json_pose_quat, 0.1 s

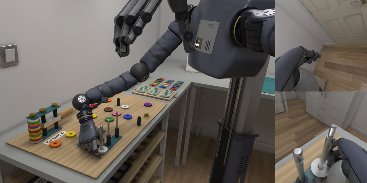R 502 -33 864, -44 14 -89, 31 95 0, 33, tips 16 14 110, 16 80 111, 6 44 73, -10 40 64, -21 40 57. L 480 414 1362, 0 0 -100, -100 0 0, 96, tips 15 12 123, 21 -106 124, 4 -106 125, -13 -107 122, -28 -104 102. Camera 623 767 1423, -29 -89 -35, -96 29 4
{"right": {"position": [0.502, -0.033, 0.864], "rotation": [0.237, -0.152, -0.959, -0.036], "gripper": 0.033, "thumb": [0.016, 0.014, 0.110], "index": [0.016, 0.080, 0.111], "middle": [0.006, 0.044, 0.073], "ring": [-0.010, 0.040, 0.064], "little": [-0.021, 0.040, 0.057]}, "left": {"position": [0.480, 0.414, 1.362], "rotation": [0.000, 0.707, -0.707, 0.000], "gripper": 0.096, "thumb": [0.015, 0.012, 0.123], "index": [0.021, -0.106, 0.124], "middle": [0.004, -0.106, 0.125], "ring": [-0.013, -0.107, 0.122], "little": [-0.028, -0.104, 0.102]}}

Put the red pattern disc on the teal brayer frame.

{"right": {"position": [0.501, -0.034, 0.864], "gripper": 0.036, "thumb": [0.014, 0.011, 0.111], "middle": [0.006, 0.044, 0.074], "ring": [-0.010, 0.040, 0.065], "little": [-0.021, 0.040, 0.059]}}
